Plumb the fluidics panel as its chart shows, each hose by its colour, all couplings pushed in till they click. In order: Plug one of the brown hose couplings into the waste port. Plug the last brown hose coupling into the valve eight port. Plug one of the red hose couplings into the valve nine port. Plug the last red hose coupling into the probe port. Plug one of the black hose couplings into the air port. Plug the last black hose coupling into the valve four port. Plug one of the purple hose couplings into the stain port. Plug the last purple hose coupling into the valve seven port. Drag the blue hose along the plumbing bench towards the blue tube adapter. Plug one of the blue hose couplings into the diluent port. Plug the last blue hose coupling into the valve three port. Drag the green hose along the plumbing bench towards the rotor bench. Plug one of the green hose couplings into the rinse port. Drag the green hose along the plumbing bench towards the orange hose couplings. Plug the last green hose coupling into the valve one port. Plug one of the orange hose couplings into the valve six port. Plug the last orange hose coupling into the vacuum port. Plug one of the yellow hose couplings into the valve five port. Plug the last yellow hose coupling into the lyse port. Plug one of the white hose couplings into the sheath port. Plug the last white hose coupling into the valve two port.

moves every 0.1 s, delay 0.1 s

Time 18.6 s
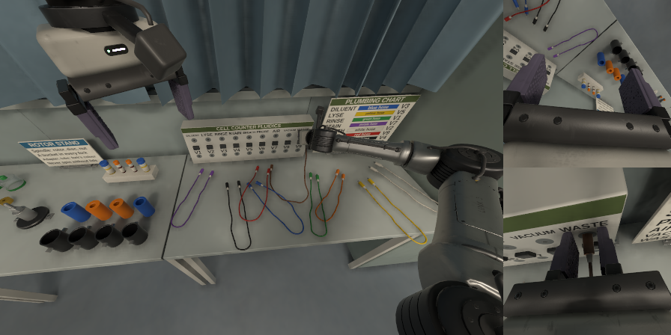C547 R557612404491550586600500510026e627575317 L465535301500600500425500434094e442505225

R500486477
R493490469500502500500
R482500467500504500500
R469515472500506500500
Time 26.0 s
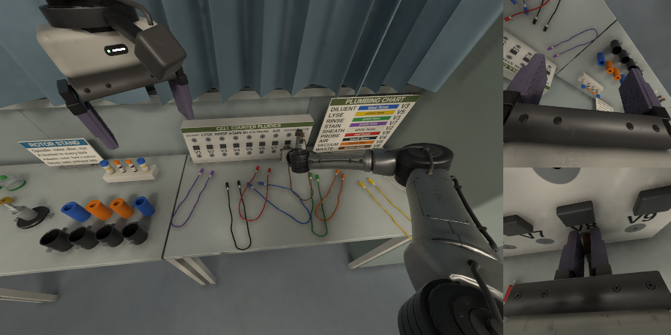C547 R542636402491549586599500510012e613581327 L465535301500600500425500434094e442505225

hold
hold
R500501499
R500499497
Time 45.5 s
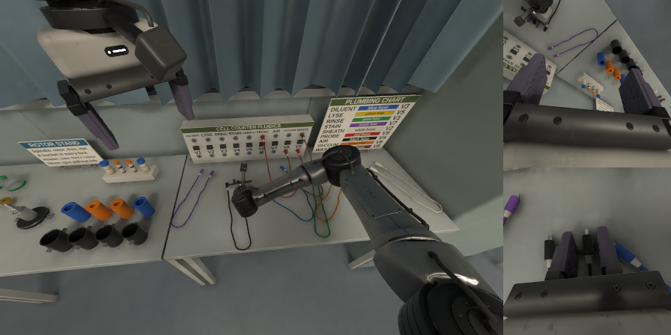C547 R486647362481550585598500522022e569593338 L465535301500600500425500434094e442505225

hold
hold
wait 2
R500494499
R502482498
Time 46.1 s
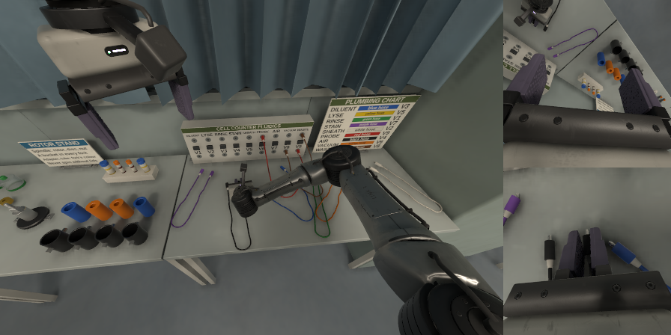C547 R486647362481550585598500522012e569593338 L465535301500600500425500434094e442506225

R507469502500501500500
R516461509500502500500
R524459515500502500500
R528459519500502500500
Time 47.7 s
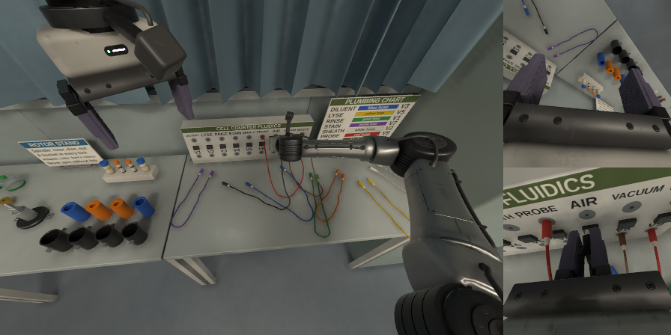C547 R528612395491549586599500511012e608575330 L465535301500600500425500434094e442506225

hold
hold
R500500500
R500500501
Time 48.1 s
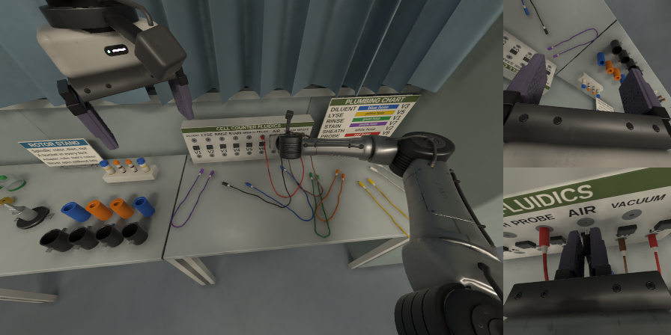C547 R528612396491549586599500511012e608575330 L465535301500600500425500434094e442506225

R499500505
R499499508
R499499509
R498498509501500500500
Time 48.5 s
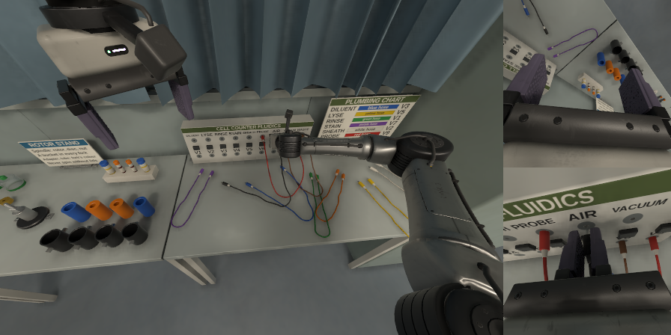C547 R528612398491549586599500511012e607575330 L465535301500600500425500434094e442506225

R499498511
R499497515502501500500
R498495520503501500500
R498493524504500500500
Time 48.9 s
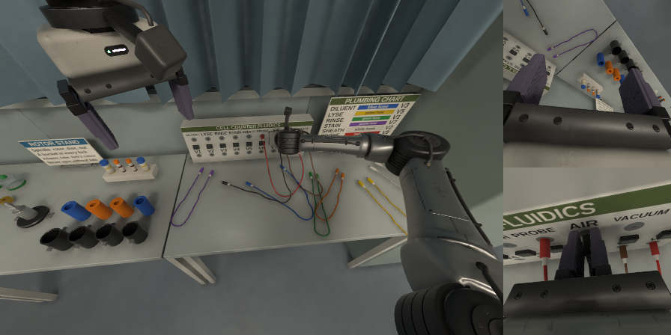C548 R527612401491549587599500510012e605575332 L465535301500600500425500434094e442505226

hold
R499493518
R500496510502501501500
R500499502501501501500
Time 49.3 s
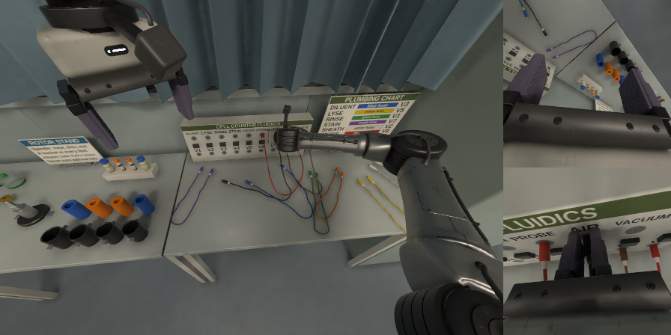C548 R527612402491550586599499511012e605575332 L465535301500600500425500434094e442505226

R500499500
hold
hold
hold
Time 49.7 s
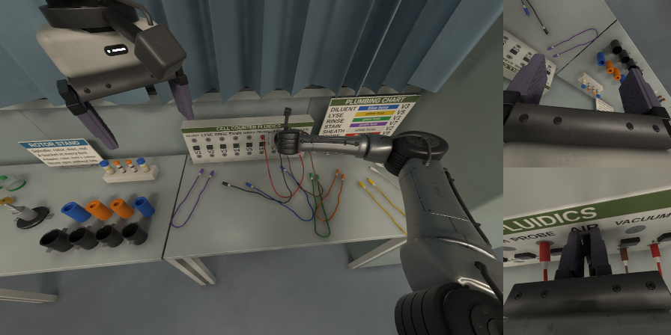C547 R527612401492549587600500510012e606575331 L465535301500600500425500434094e442506225

R500499500500500500515
hold
hold
hold
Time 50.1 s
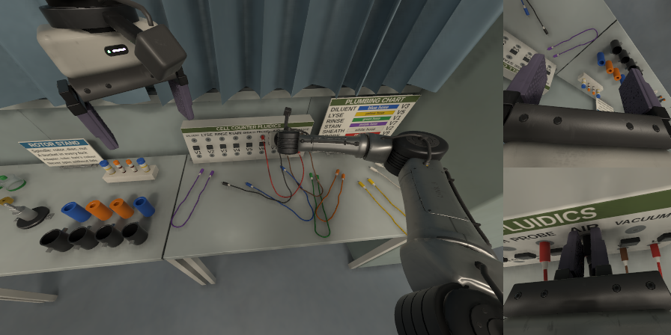C547 R527612401491550586599500510021e606575331 L465535301500600500425500434094e442506225

hold
hold
R500500498
R501493489
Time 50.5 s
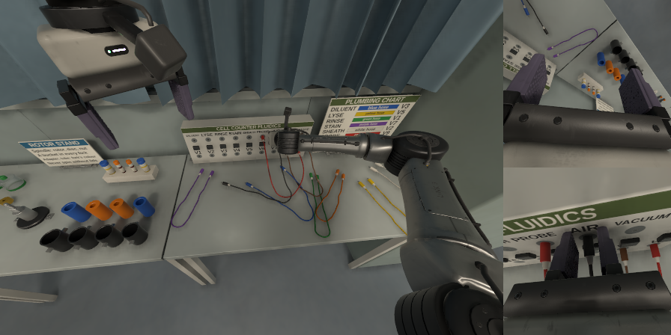C547 R527612401492549587600500510027e606575331 L465535301500600500425500434094e442506225

R501486478500499500500
R496483469500496500500
R488484465500492500500
R479492470500486500500e505495498
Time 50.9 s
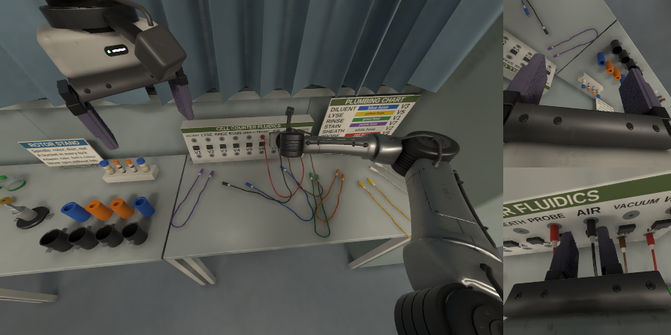C547 R525606389486549586599500516027e610574329 L465535301500600500425500434094e442506225

R472500476500482500500
R469503479500481500500
R470506479499481500500
R471510480499481500500
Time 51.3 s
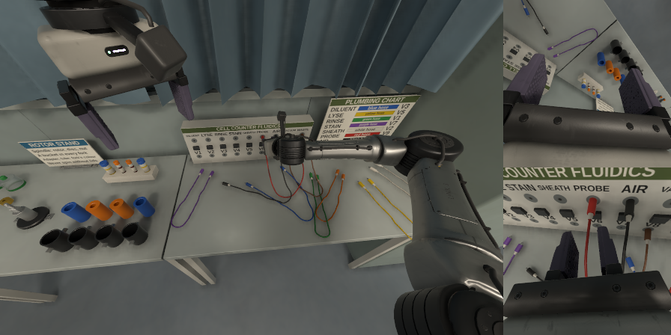C547 R513607379464550579591500541027e610574329 L465535301500600500425500434094e442506225

R473515481500481500500
R475519482500480500500
R477522482500480500500
R477523483500481500500
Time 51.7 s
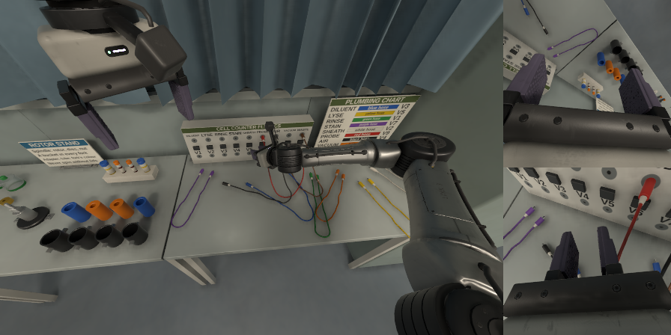C547 R502614371443550566575500566027e608576330 L465535301500600500425500434094e442506225

R477524483500481500500
R477523483499481500500
R478524482499481500500e490503505
R479523483500481500500e486503506
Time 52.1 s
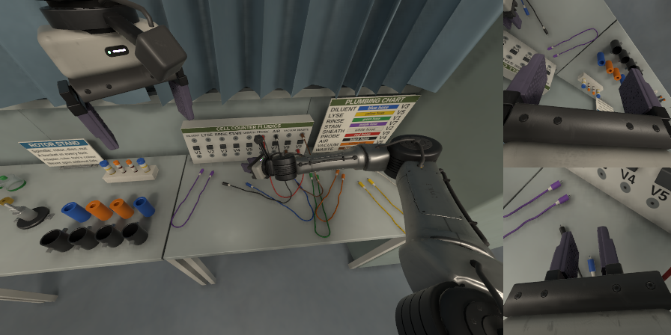C547 R493624363427550547554500584027e604578332 L465535301500600500425500434094e442506225

R479522483500482500500e486504506
R483517486500486500500e488503505
R488513489500489500500
R494507495500494500500
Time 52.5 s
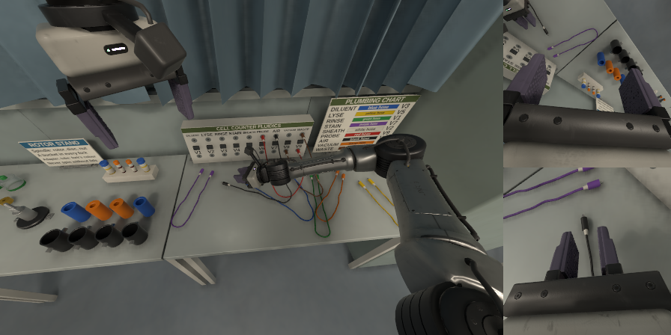C547 R485632357419550530535500594027e599579334 L465535301500600500425500434094e442505225

hold
hold
hold
R492506503
R483513506
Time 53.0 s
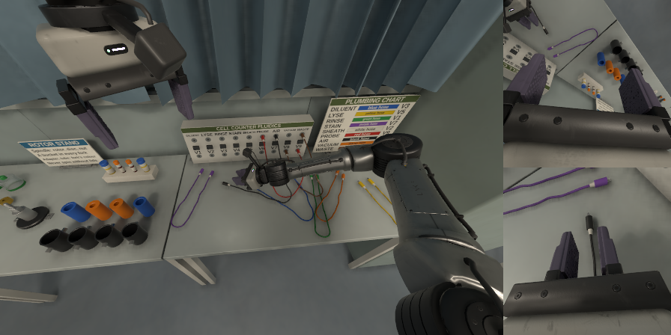C547 R485633357418550529533500594027e597580334 L465535301500600500425500434094e442506225

R476519508500501500500
R474521509
R479520507500501500500
R486517505500501500500
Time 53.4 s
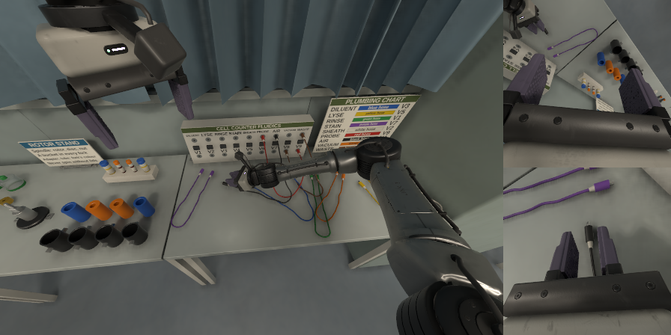C547 R475641360419550529534500594027e586586337 L465535301500600500425500434094e442506225

R492515504
R494513503
R496508501
hold
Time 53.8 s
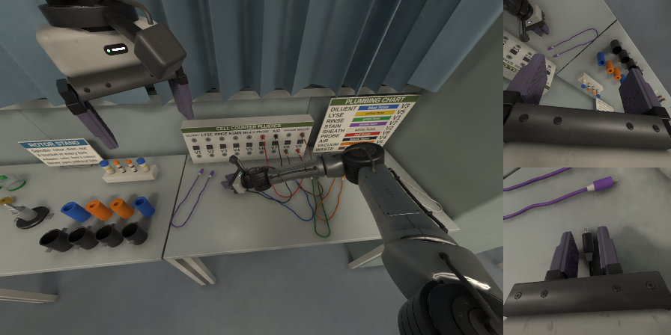C547 R471647362419550530535500594027e582590337 L465535301500600500425500434094e442505225

hold
R501501500500500500473
hold
hold
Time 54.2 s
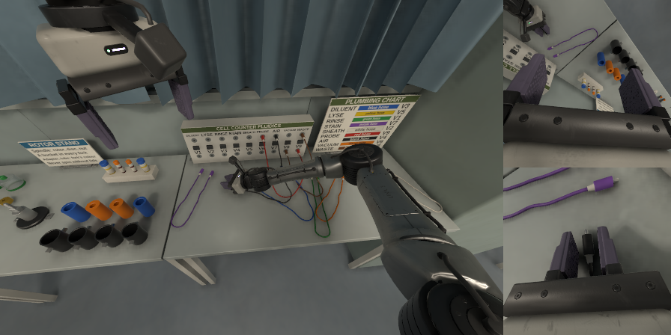C547 R471647362419550530535500594022e583591337 L465535301500600500425500434094e442506225

hold
hold
hold
R501494500500501500500
R503482500
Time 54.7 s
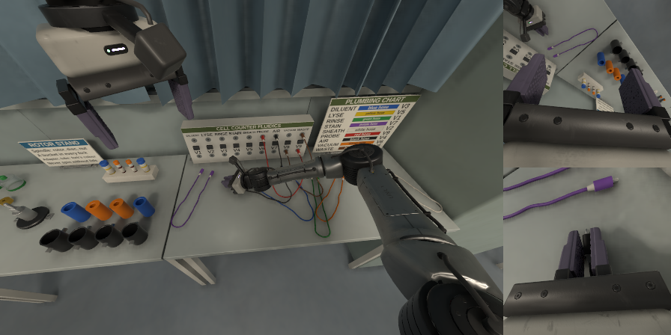C547 R471647362419550530535500594012e583590337 L465535301500600500425500434094e442506225

R504476504500505500500
R505482510500512500500
R506491513500517500500
R506496513500518500500
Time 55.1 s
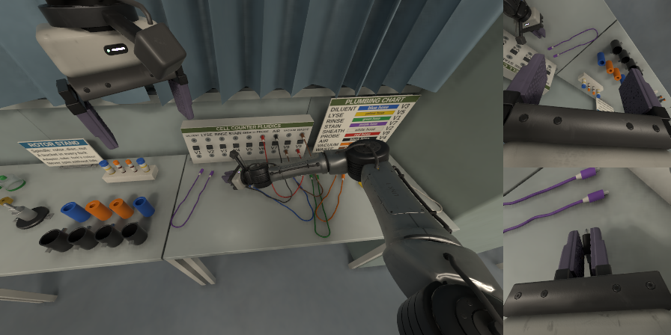C547 R473639364423550540546500589012e585588337 L465535301500600500425500434094e442506225

R506497514500518500500
R506498515500518500500
R506498515500518500500
R506499514500518500500
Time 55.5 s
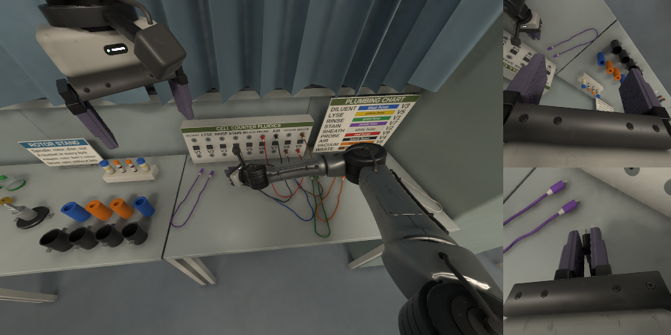C547 R476638371436550558568500574012e582591337 L465535301500600500425500434094e442506225

R507498514501518500500
R507499514501519500500
R507498513500518500500
R507498513500518500500
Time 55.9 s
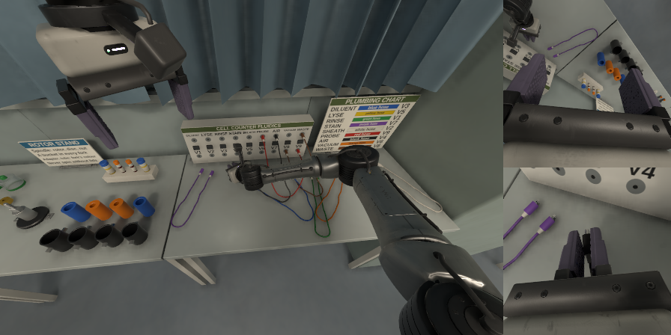C547 R478637377454550574585500553012e578593337 L465535301500600500425500434094e442506225

R507498513500518500500
R507499513500518500500
R507498513500518500500
R507498515500518500500
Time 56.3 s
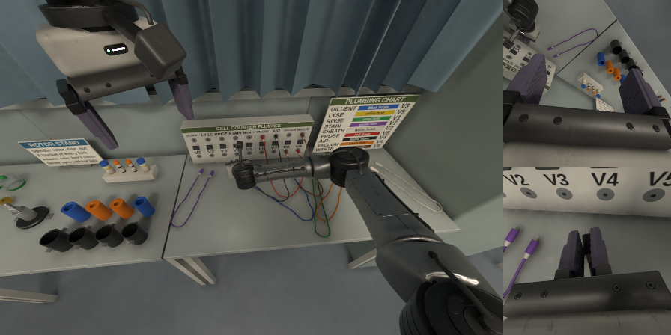C547 R482637382475550583596500529012e571594337 L465535301500600500425500434094e442506225

R505498517500514500500
R502499520500509500500
R500500517
R499500509
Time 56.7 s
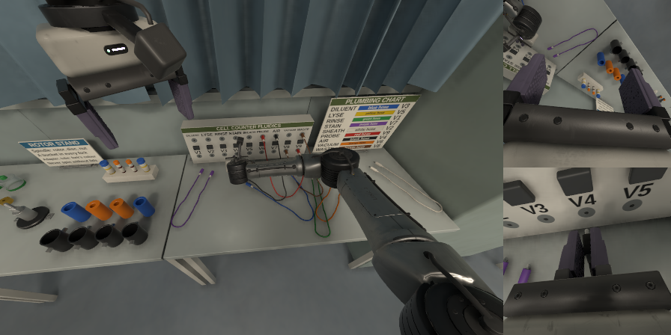C547 R483636390491550586599500511012e566595337 L465535301500600500425500434094e442506225

hold
hold
R500499503501501500500
R500499508
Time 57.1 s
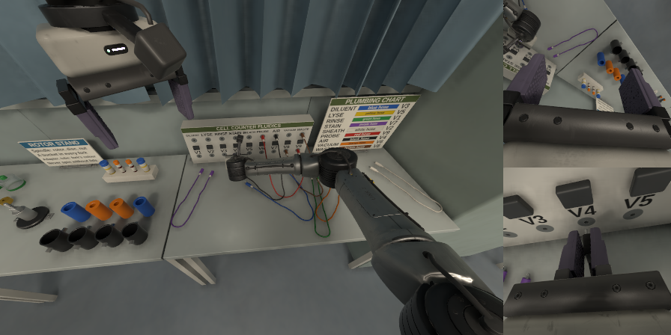C547 R483636391490550586599500511012e566595337 L465535301500600500425500434094e442505225

R499499509
R499498509501500500500
R499497510
R499496515502500500500
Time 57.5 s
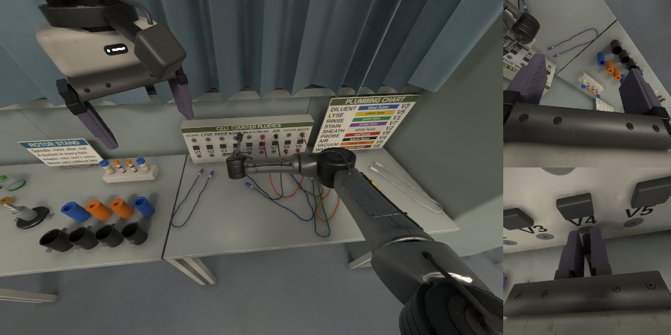C547 R483636394491549587600500510012e564595338 L465535301500600500425500434094e442505225

R499494521503500500500
R498493525504500500500
R499493525
R499494522
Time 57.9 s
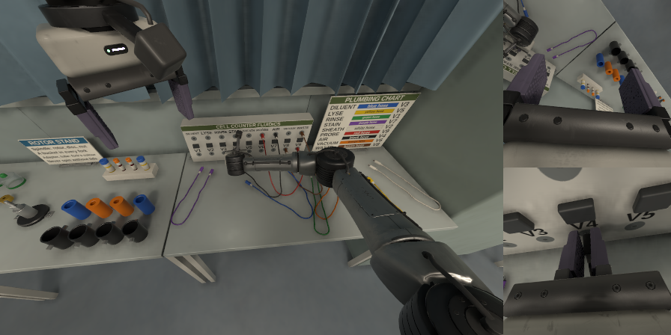C548 R482636397492550586599499510012e563594339 L465535301500600499425500434094e442505226

R500496510502500501500
R501499501501501501500
R501499499
hold
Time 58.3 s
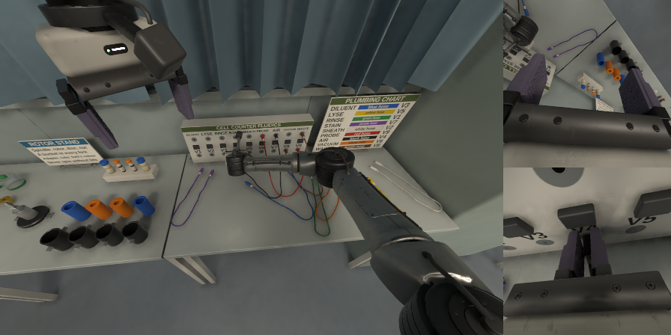C547 R482636396492549587600500510012e564595337 L465535301500600500425500434094e442506225

R501499499500500500500
hold
hold
R501499499500500500515
hold
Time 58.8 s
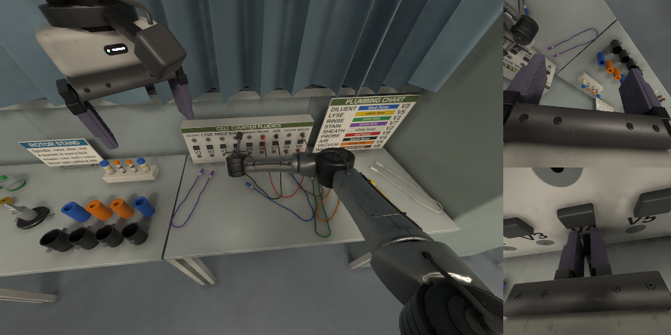C547 R482636396491549586599500510012e564595337 L465535301500600500425500434094e442506225

hold
hold
hold
hold
R500500498
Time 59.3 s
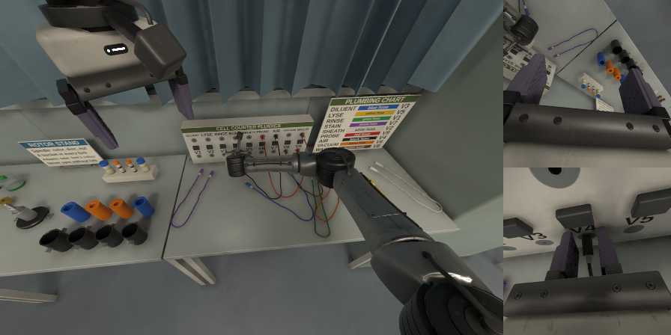C547 R483636396491549587600500510027e564595337 L465535301500600500425500434094e442506225

R500494489
R501487479
R496484471500502500500
R489486467500504500500e489495501
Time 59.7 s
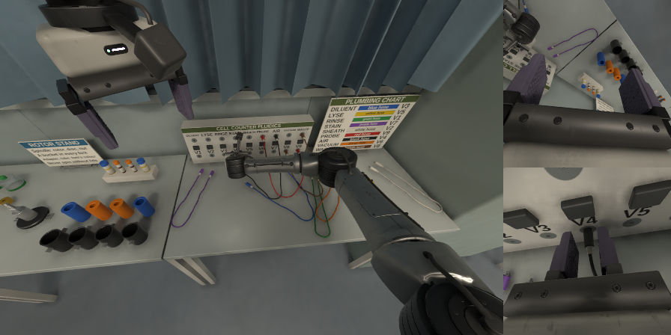C547 R483632390492549587600500510027e566594338 L465535301500600500425500434094e442506225

R474493467500507500500
R463500470500511500500
R457505472500512500500
R457505472500512500500
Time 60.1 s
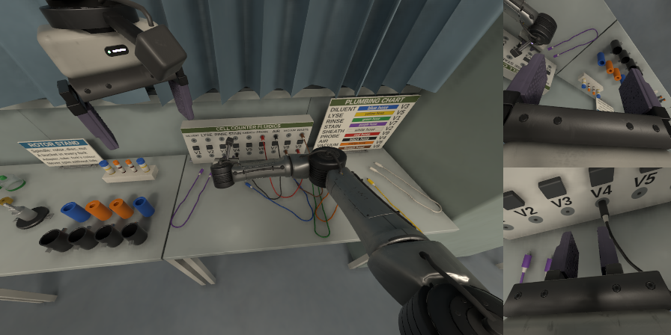C547 R471630376502549587600500498027e548596335 L465535301500600500425500434094e442506225

R459505472500512500500
R461505473500512500500
R468505479499509500500
R477503485499506500500
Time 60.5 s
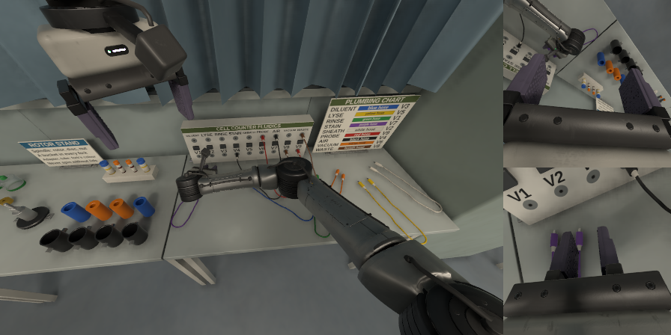C547 R454632365517549585598500480027e526599327 L465535301500600500425500434094e442506225

R489501493500504500500
R497501498
hold
R500500500
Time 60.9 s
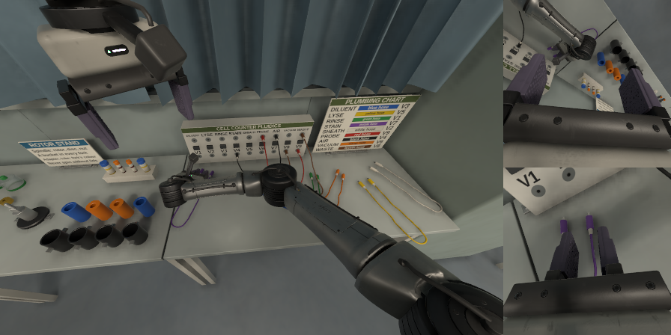C547 R450633362521550584597500475027e521600324 L465535301500600500425500434094e442506225

R500501501
R502506509
R505512517
R507518524
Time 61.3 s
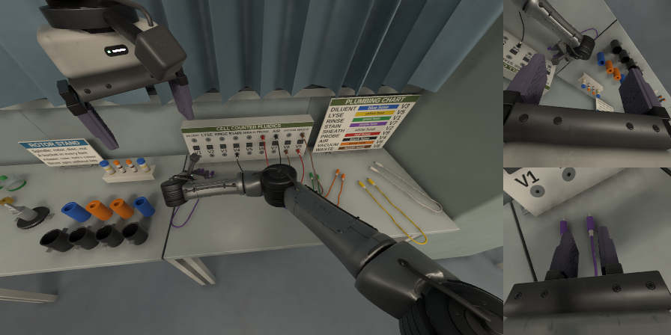C547 R451635366521550584597500476027e522600324 L465535301500600500425500434094e442506225

R507520527
R505519522
R504517515
R502515509
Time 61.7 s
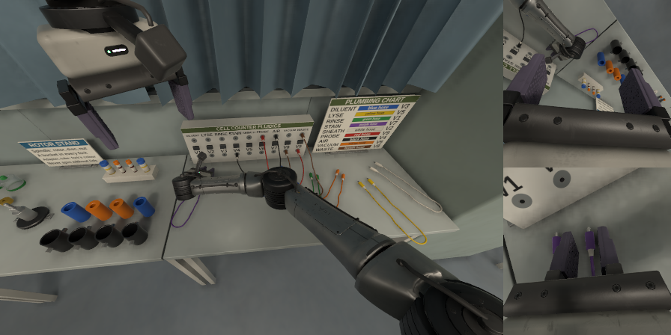C547 R453644375521550584597500476027e522603323 L465535301500600500425500434094e442506225

R502513506
R501507503
hold
hold
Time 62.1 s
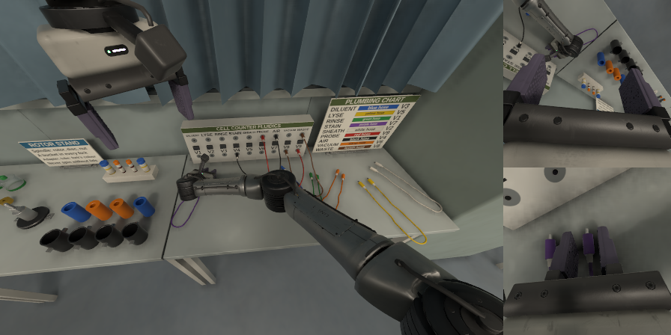C547 R453647377521550584597500476027e522605323 L465535301500600500425500434094e442506225

R500501500500500500473
hold
hold
hold
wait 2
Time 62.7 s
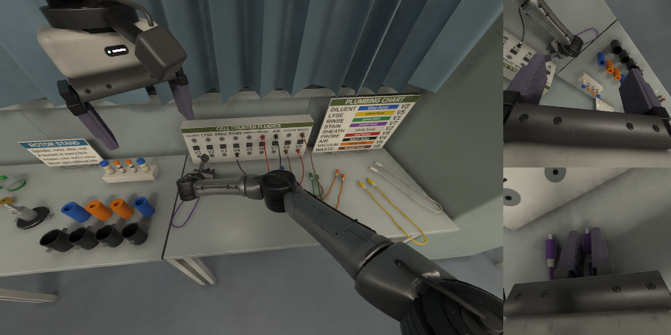C547 R453647377521550584597500476012e522605323 L465535301500600500425500434094e442506225

R500494500
R501483499500499500500
R507471501500497500500e517483515
R518466505500494500500
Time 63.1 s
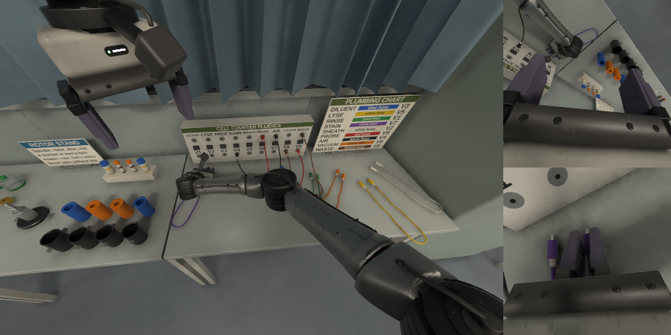C547 R454642376520550584597500477010e525601326 L465535301500600500425500434094e442506225

R529465510500491500500
R535466512500489500500
R537467512500488500500
R537468512501488500500
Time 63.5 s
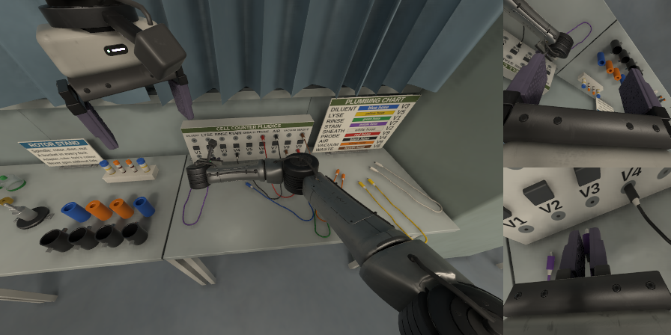C547 R466628380508550586600500491010e546593336 L465535301500600500425500434094e442506225

R535469514501488500500
R533471515500489500500
R525477517500491500500
R514486518500495500500
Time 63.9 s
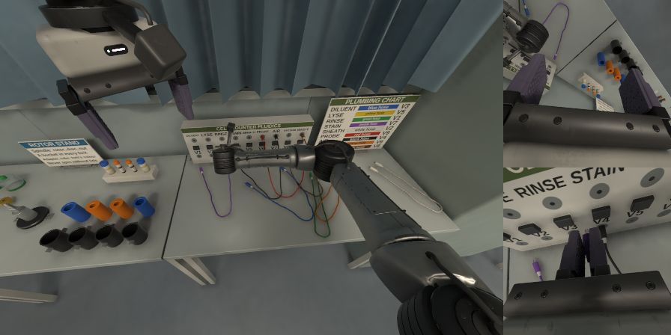C547 R480615386493549587600500508010e566586339 L465535301500600500425500434094e442506225

R504495515500498500500
R500498507
hold
hold
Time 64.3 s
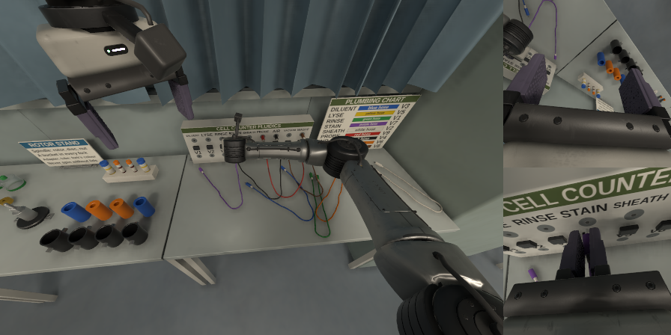C547 R483612391490549587599500511010e568585339 L465535301500600500425500434094e442506225

hold
R501500503
R501500505501500500500
R501500504
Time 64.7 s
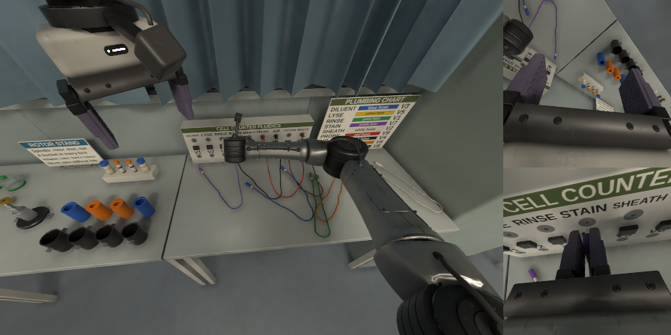C547 R483612392490549587599500511010e568585339 L465535301500600500425500434094e442506225

hold
hold
R500500502
R500500504
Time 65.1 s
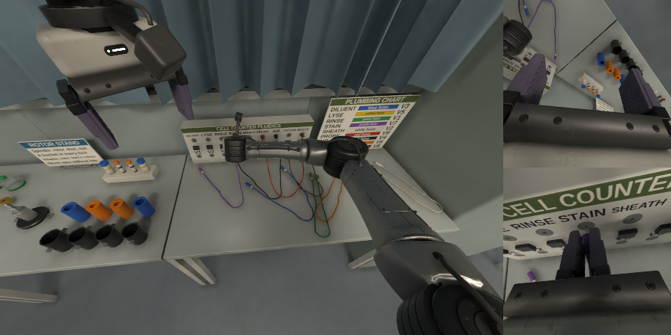C547 R483612393490548587599500511010e568586339 L465535301500600500425500434094e442506225

R499499505
R499499507
R499497511501501500500
R499496515502501500500
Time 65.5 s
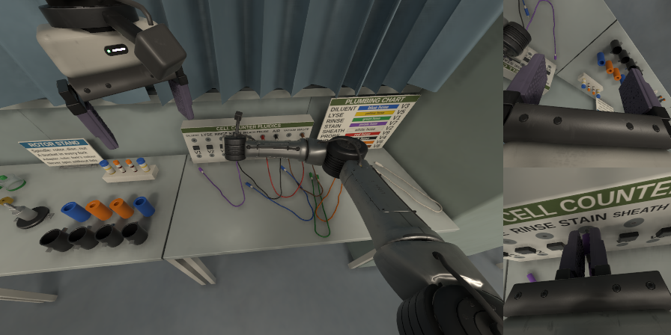C547 R483612395490549587599500511011e567585339 L465535301500600500425500434094e442505225

R499494520503500500500
R499493524504500501500
R499493521504500501500
R499494519
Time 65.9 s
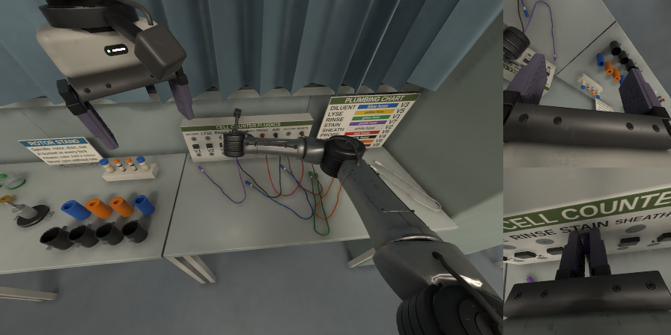C548 R482612397491549587599499511011e565585340 L465535301500600499425500434094e442505226

R500497511502500501500
R501499502501500501500
R501500501
R501500500
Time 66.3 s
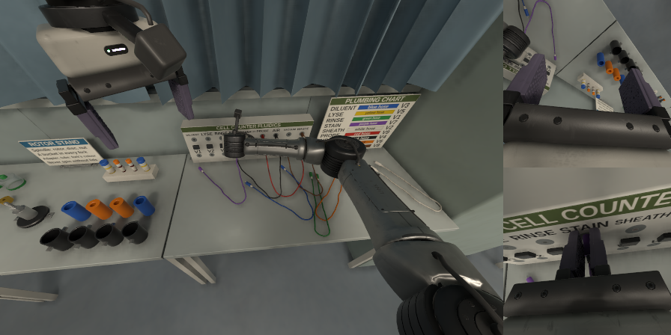C547 R482612396491549587599500511010e567586339 L465535301500600500425500434094e442506225

R501500500500500500500
hold
hold
R501500500500500500515
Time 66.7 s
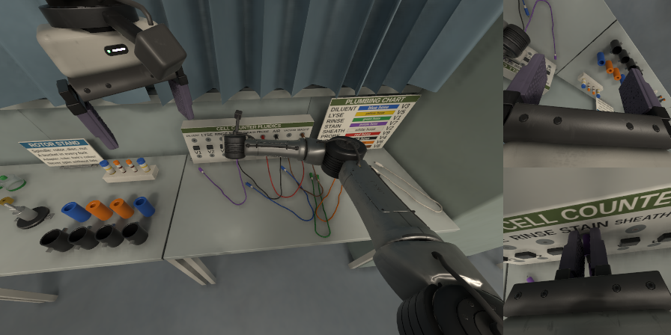C547 R482612396490549587599500511011e567586339 L465535301500600500425500434094e442506225

hold
hold
hold
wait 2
R499499498e499495501
